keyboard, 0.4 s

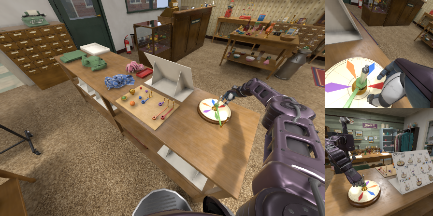R 400 493 510, -31 94 -13, 16 18 97, 23, tips 13 15 105, 13 64 105, 5 36 62, -8 34 55, -18 33 49. Base. Head -10 47. Camera 590, 0 73 68, 100 0 0

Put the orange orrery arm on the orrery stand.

> a9 r56 w2 i1 e2 j1 x1 thumb 0 1 0
